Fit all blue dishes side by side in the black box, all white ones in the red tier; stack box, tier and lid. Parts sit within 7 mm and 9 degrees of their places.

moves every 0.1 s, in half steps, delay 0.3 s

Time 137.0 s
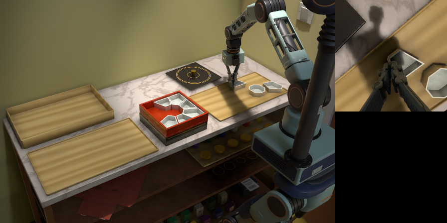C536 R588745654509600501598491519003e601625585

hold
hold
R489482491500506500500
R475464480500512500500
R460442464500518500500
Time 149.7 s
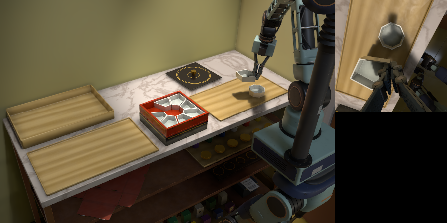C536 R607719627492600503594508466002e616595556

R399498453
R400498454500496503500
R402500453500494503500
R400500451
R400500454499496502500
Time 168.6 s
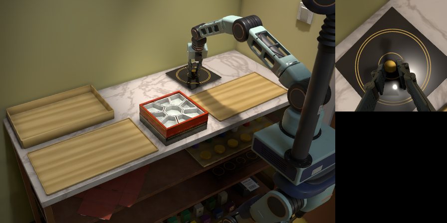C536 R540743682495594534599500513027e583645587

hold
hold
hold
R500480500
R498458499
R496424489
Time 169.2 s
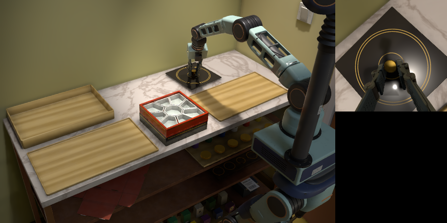C536 R540743682496594533599500513027e583645587

R493406471
R487404450
R482418431
R479440415498502499500
R475456404
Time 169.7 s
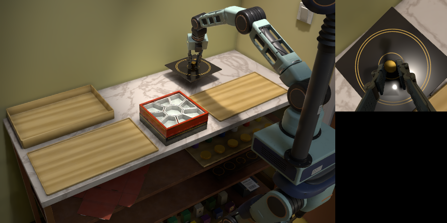C536 R539727678495594534599500513027e584635583

R473476397
R473492395498502499500
R473498392
R473498392500502500500
R474498393
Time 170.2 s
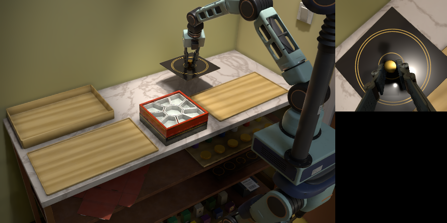C536 R533715653496594534599500512027e582615566

R473498392
R473498395498502499500
R473498392
R473498392
R473498395498502499500e503484453
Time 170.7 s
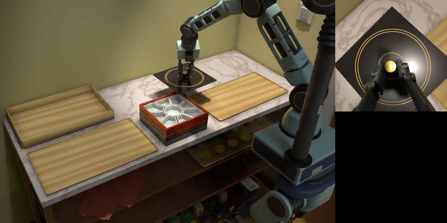C536 R525715623496594534599500510027e580604548

R474502393
R473504392
R472508396500502500500
R476510407
R483510429
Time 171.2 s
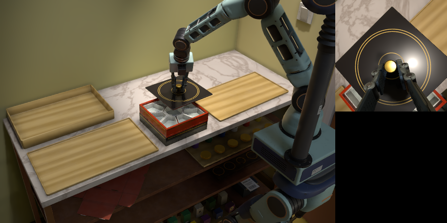C536 R518716593498594534600499508027e579599533

R492504460
R496500483
hold
hold
R500498500
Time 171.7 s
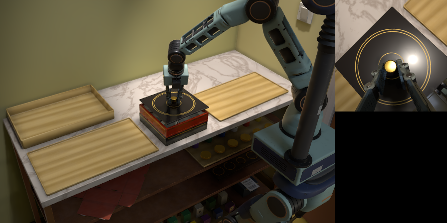C536 R513718575498594534600499507027e577599523

hold
R500502497
R498504499500502503500
R500506500
R503508500500500500500
R500510500
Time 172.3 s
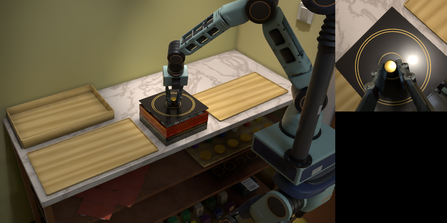C536 R512719574498594534600500507027e577599523

R500510500
R500510500
R501508498
hold
R500500500
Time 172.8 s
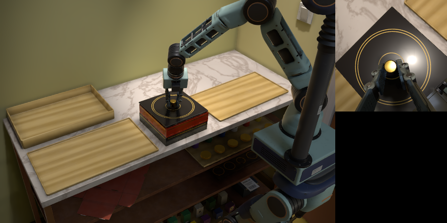C536 R512721574497594534600500507027e576600523

hold
hold
R500500500500500500517
hold
hold
hold
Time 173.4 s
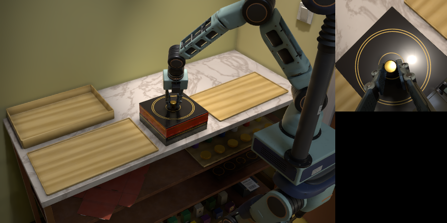C536 R512723574498594534600500507027e575601523

hold
hold
R500492500
R500476500
R504454498
R512432495
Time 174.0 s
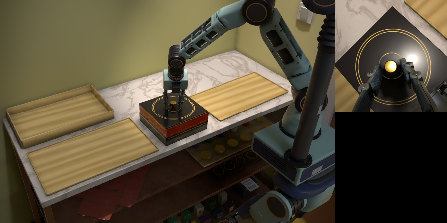C536 R512723574498594534600500507044e575601523

R527418486
R545420477
R560430472
R566444467
R560462469
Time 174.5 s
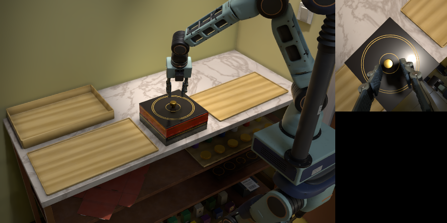C536 R517706572497594534600501507044e585594521

R543482479
R523496488500500497500
hold
hold
hold
